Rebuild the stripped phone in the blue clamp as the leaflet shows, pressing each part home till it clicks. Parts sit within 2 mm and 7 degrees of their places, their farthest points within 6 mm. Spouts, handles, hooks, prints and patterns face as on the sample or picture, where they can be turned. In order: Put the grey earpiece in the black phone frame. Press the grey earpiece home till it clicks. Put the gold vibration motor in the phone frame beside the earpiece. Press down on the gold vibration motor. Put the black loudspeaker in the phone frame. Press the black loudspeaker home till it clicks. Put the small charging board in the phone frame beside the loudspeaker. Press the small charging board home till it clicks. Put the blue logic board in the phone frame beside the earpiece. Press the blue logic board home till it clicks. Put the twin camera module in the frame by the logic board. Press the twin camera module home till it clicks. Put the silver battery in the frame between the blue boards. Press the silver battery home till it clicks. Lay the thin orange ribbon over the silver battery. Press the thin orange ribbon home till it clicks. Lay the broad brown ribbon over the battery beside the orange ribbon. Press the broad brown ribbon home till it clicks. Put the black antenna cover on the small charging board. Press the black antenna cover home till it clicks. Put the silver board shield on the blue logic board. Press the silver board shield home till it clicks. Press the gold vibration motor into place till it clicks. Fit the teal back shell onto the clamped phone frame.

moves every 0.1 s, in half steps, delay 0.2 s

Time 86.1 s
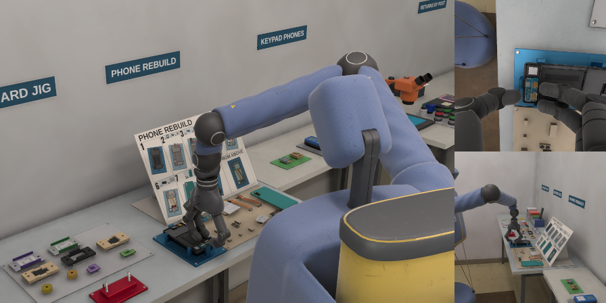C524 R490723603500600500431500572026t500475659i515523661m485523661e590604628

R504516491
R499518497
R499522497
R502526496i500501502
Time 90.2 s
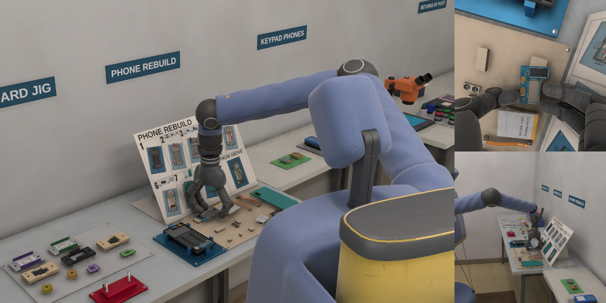C524 R489730655500600500418500558032t500472659i515526660m485526660e591610630

Rt500502500i500495500m500495500
Rt500498500i500498500m500499500
Rt500501499i500499499m500499499
Rt500503497i500498498m500498498
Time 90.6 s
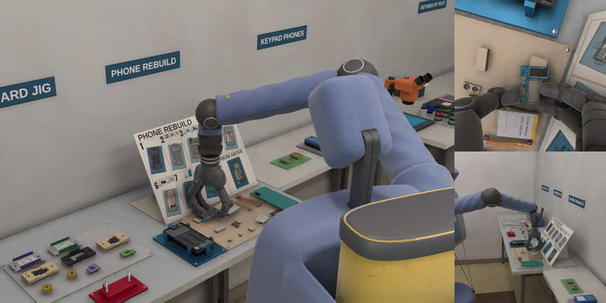C524 R489730655500600500418500558026t500474659i515523661m485523661e591610630

Rt500506497i500495498m500495498
hold
hold
R499486497
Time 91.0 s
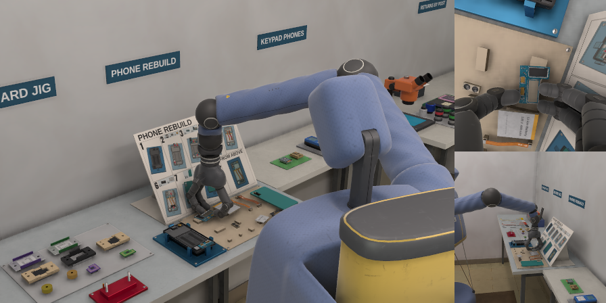C524 R489730655500600500418500558026t500473658i515522660m485522660e591610630

R498472495
R490452483500502500500e491476490
R479444466500506500500e484468485
R463458442501510498500
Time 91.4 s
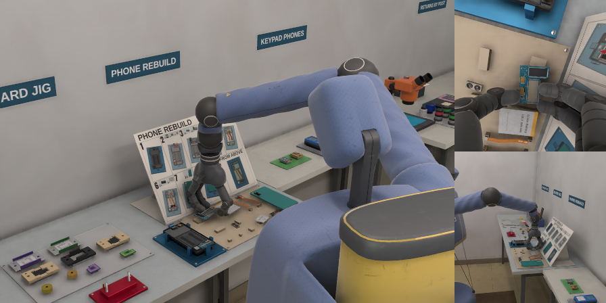C524 R489727655500600500418500558026t500473659i515522660m485522660e591608630

R452482422501514498500
R447496413500514500500e454504492
R447500413498514499500e448482479
R451502419498514499500e446482478
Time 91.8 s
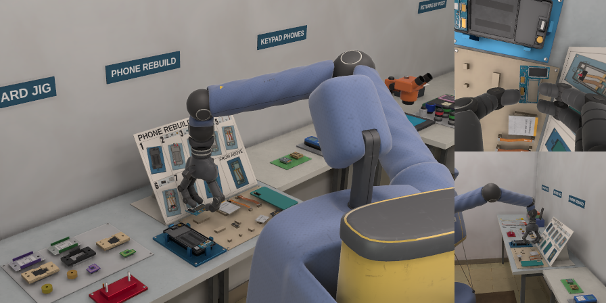C524 R482719644500600500423500564026t500473659i515522660m485522660e586603627

R457508431500512500500e457504489
R472516456499508502500e475516498
R490520481
R499512493
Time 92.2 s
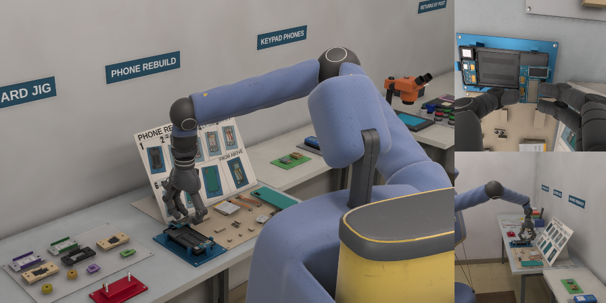C524 R471720627500600500430500571026t500473659i515522660m485522660e575601623

hold
hold
hold
R499500497
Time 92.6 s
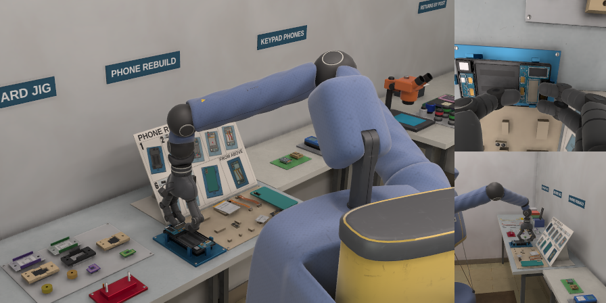C524 R470723624500600500431500572026t500473659i515522660m485522660e574603623

R498504499
R498506499
R499504497t500504498i500496498m500496498
Rt500501500i500499500m500499500
Rt500499500i500501500m500501500
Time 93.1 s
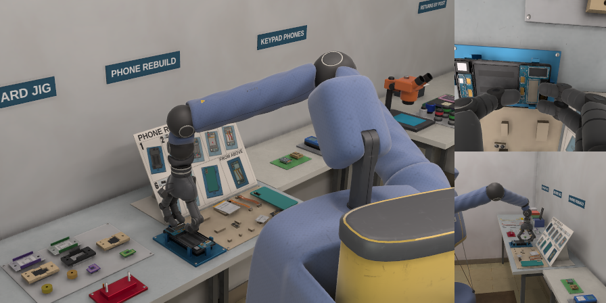C524 R470724624500600500431500572026t500473659i515522660m485522660e574603623

R499498497t500498500i500502500m500502500
Rt500496500i500504500m500504500
Ri500506500m500506500
Rt500498500
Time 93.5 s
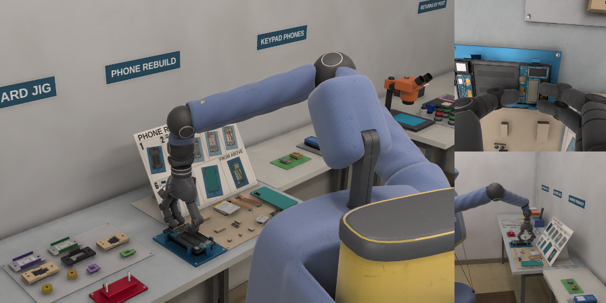C524 R470725624500600500431500572028t500472659i515523660m485523660e574604623

hold
Ri500502500
hold
hold
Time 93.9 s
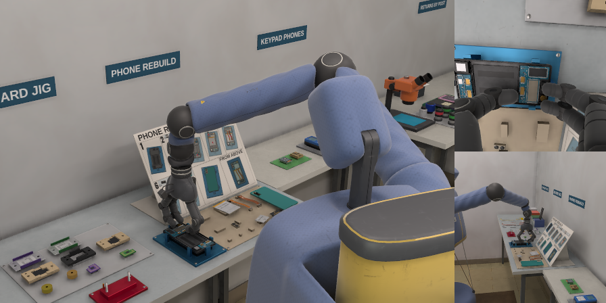C524 R470725624500600500431500572037t500469659i515529660m485528660e574604623

Ri500502500
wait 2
R500492494499500497500t500499500i500502500m500501500
R503486486497500497500i500502500
R506488470492500493500i500501500
R509496456488500487500i500499500
R505508465491500490500i500499500
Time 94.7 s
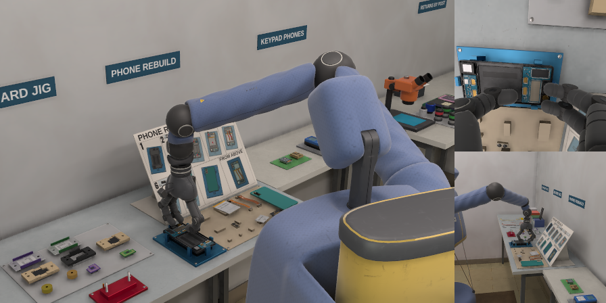C524 R470723622501600498431503572038t500469659i515530660m485529660e574603623

R502516486
R502518496t500501500
R502522496
R502526496499500497500m500501501
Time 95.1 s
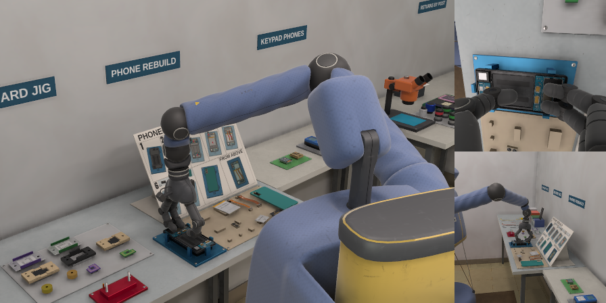C524 R471725617506600493431509572038t500469659i515529658m485529659e571605623

R503530497i500501504e487514501
R504528495i500502505e487514501
R505526493i500503506m500503504
Ri500504507m500504505
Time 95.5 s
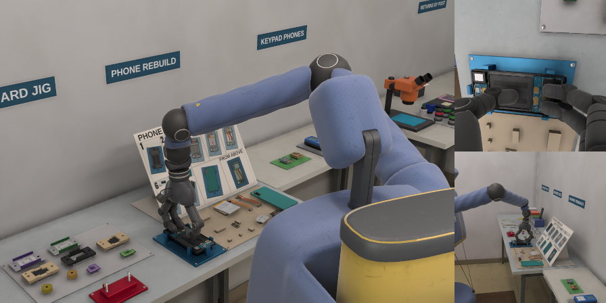C524 R471725617505600494431508572036t500469659i515527656m485527657e571605623

Ri500505508
R505524493i500505509m500505506
R505512493i500506509
R507498494i500506509m500506506
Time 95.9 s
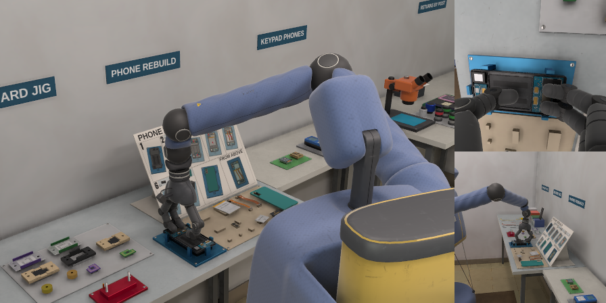C524 R471725617504600494431507572035t500470659i515527657m485527658e571605623

R510482497496492494500i500506508
R516468504498484495500t500505500i500498503m500496501
R524470510499474497500i500495497m500494497
R530482512500466500500t500505500i500494495m500493497e516472493
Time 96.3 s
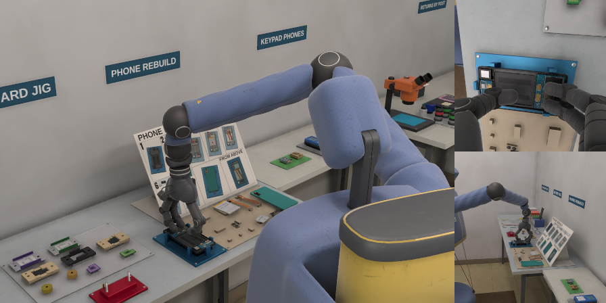C524 R473722617506600493429509569040t500470659i515533665m485532664e572603622

R531494513502464501500t500503500i500497496m500493497
R530496512502464501500i500493498m500494499
R531498515502464501500
R531498515501464503500t500502500i500495500m500497500
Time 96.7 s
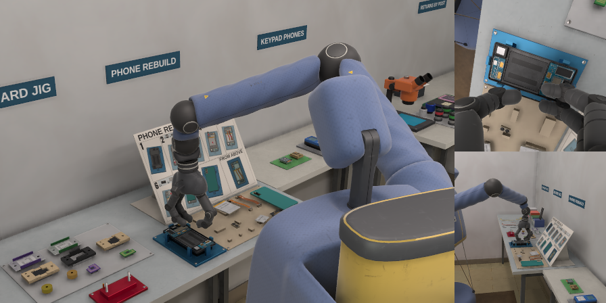C524 R479720620507600495414509550027t500475659i515526660m485524660e576597621

R531498513501464503500t500503500
R531498513502464501500t500500499i500499500m500498500e525482497
R531498513502464501500t500502500m500499500
R530496512499464502500t500501499i500498499m500499499
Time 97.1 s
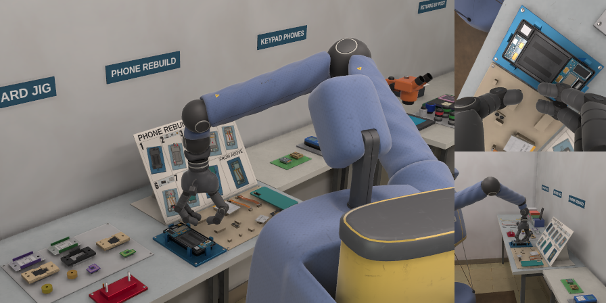C524 R486719624506600498403506524020t500477659i515521660m485520660e583594621

R531498515499464502500t500501500i500499500m500501500
R533498515499464502500
R531498513499464502500i500501500e530488499
R531498513501464503500e531486498
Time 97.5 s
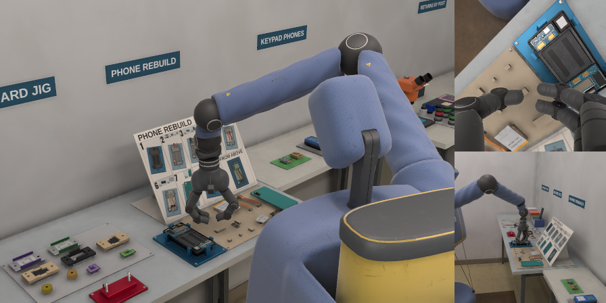C524 R493719627505600500400505497019t500478658i515519660m485520660e589590621

R531496513501464503500
R531496515499464502500
R531498515499464502500
R531500513499464502500
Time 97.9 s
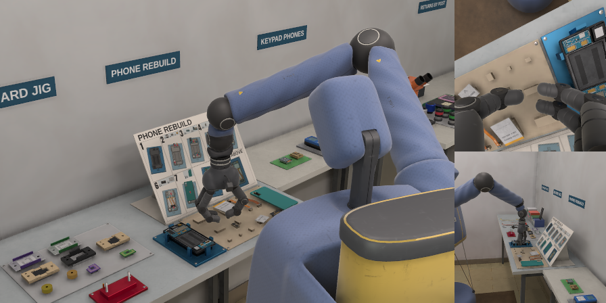C524 R500719631503600501405503469019t500478658i515520660m485520660e597587621

R531500513499464502500e529492499
R531502513499466502500
R531514513500466500500
R525528512499470502500
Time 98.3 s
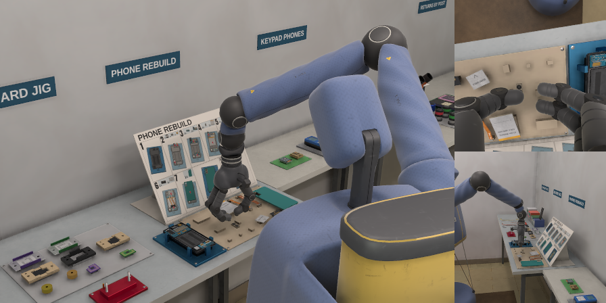C524 R507720634501600500417501444019t500478658i515520660m485520660e604585620

R516532509499480502500
R507528503500490500500
R501514498
hold
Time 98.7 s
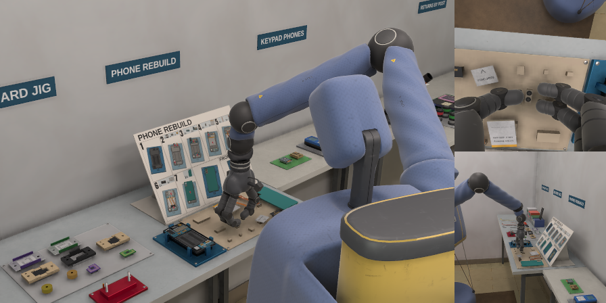C524 R512726637500600500429500429019t500478658i515520660m485520660e609587622

hold
R499506497
R499514497e499526513
R498516499e503536519
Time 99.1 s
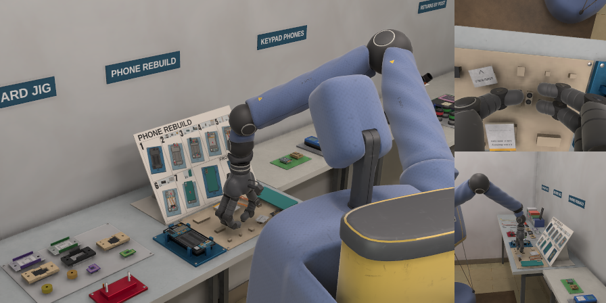C524 R512727637500600500430500429019t500478658i515520660m485520660e608588622

R498512499e505536519
R499506497
R499502497
hold
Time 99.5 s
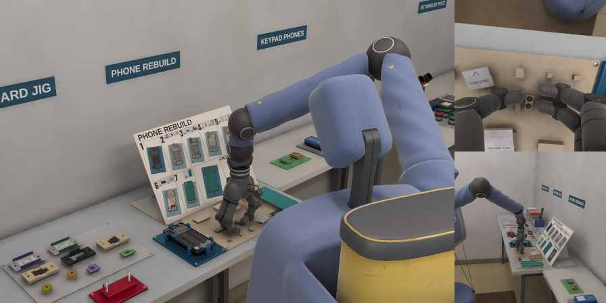C524 R512731637500600500430500429019t500478658i515520660m485520660e609594626

Rt500504500i500496500m500496500
Rt500505500m500495500
R499496497i500496500
Rt500504500i500495500m500495500
Rt500503500m500495500
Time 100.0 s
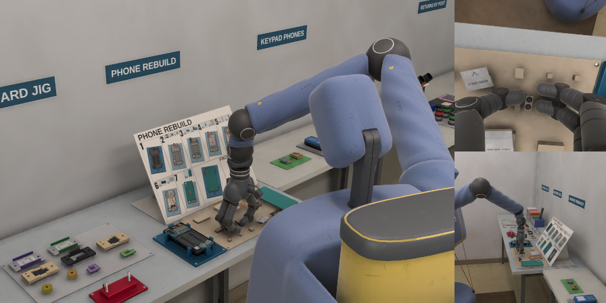C524 R512731637500600500430500429014t500481658i515518660m485518660e609594626

Rt500503500i500496500m500495500
Rt500503500i500495500m500495500
Rt500499500m500500499
Ri500495500m500500499
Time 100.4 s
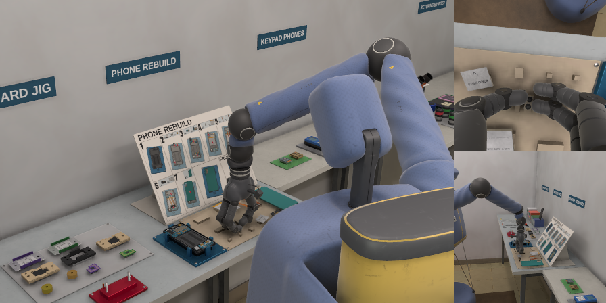C524 R512731637500600500430500429006t500485659i515513660m485513660e609594626

Rt500501499i500501500m500498499
Rt500504498i500500499m500497499
Ri500500499m500496499
hold
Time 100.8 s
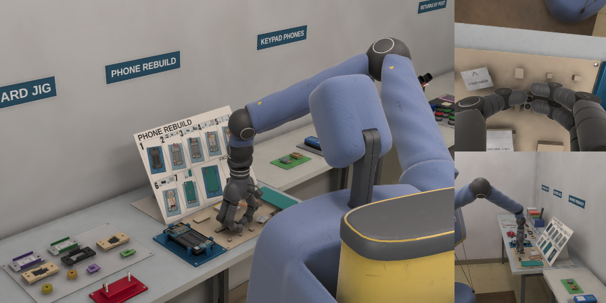C524 R512731637500600500430500429004t500484659i515509660m485513660e609594626

hold
R499484497
R497468497
R484448491
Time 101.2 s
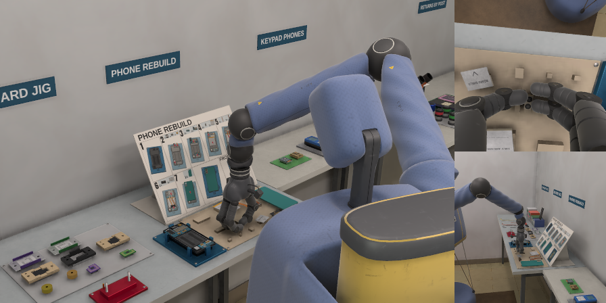C524 R512731637500600500430500429004t500485659i515509659m485513661e609594626

R466436484
R434452471499498497500e444478484
R411480459499496497500e415492487
R400496455500494500500e407504490
